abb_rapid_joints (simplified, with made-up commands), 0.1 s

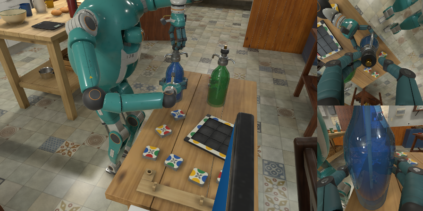R joints 47 45 -45 91 136 -63 -2, 389 -12 113, -30 94 -15, 95 30 0, 86, tips 0 -51 145, 12 53 147, -12 52 147. L joints 112 38 -63 104 -76 100 -125, 386 -7 301, 0 0 -100, -80 60 0, 38, tips 0 28 145, 12 -27 146, -12 -28 146. Torso joints 453. Base. Camera 797 -975 708, -37 72 -59, 89 46 1
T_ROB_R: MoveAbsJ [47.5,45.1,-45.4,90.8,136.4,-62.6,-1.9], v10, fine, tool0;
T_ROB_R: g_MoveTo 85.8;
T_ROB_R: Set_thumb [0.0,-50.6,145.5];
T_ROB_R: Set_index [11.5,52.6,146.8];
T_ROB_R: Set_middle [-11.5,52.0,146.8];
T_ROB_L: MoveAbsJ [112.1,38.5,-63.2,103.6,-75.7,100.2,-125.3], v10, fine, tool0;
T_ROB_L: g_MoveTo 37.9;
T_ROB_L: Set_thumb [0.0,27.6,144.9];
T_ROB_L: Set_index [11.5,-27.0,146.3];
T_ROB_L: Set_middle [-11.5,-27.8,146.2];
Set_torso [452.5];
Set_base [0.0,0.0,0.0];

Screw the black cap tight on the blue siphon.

T_ROB_R: MoveAbsJ [47.8,45.4,-45.2,91.3,136.3,-62.4,-1.6], v20, fine, tool0;
T_ROB_R: g_MoveTo 70.9;
T_ROB_R: Set_thumb [0.0,-22.9,142.4];
T_ROB_R: Set_index [11.5,29.4,145.8];
T_ROB_R: Set_middle [-11.5,28.8,145.7];
T_ROB_L: MoveAbsJ [114.8,39.6,-66.0,103.5,-73.9,97.7,-99.2], v150, fine, tool0;
T_ROB_L: g_MoveTo 40.8;
T_ROB_L: Set_thumb [0.0,28.7,144.9];
T_ROB_L: Set_index [11.5,-28.2,146.3];
T_ROB_L: Set_middle [-11.5,-28.2,146.2];
Set_torso [450.8];
Set_base [0.0,-0.1,0.0];
